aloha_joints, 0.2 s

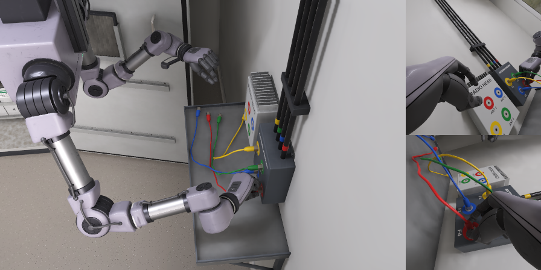R joints 9 31 96 85 -53 -96, 584 -304 137, 71 17 -68, 16 91 39, 4, tips 13 32 124, 21 57 126, 5 45 63, -12 43 56, -28 40 51. L joints -2 -6 130 60 -59 -49, 491 60 276, 58 -60 -55, -34 43 -83, 13, tips 15 -27 125, 22 -66 125, 5 -44 74, -11 -40 66, -27 -37 60. Torso joints 557. Base. Camera 379 -912 1211, 4 62 -79, 100 -9 -1
[-0.034, -0.101, 2.272, 1.054, -1.030, -0.864, 0.14, 0.015, -0.027, 0.125, 0.022, -0.066, 0.125, 0.005, -0.044, 0.074, -0.011, -0.040, 0.066, -0.027, -0.037, 0.060, 0.165, 0.545, 1.674, 1.491, -0.926, -1.673, 0.04, 0.013, 0.032, 0.124, 0.021, 0.057, 0.126, 0.005, 0.045, 0.063, -0.012, 0.043, 0.056, -0.028, 0.040, 0.051, 0.557, 0.000, 0.000, 0.000]

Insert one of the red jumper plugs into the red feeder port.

[-0.033, -0.102, 2.272, 1.054, -1.030, -0.863, 0.14, 0.015, -0.027, 0.125, 0.022, -0.066, 0.125, 0.005, -0.044, 0.074, -0.011, -0.040, 0.066, -0.027, -0.037, 0.059, 0.167, 0.544, 1.672, 1.490, -0.929, -1.673, 0.06, 0.013, 0.031, 0.124, 0.021, 0.059, 0.126, 0.005, 0.044, 0.063, -0.012, 0.043, 0.056, -0.027, 0.040, 0.051, 0.557, 0.000, 0.000, 0.000]
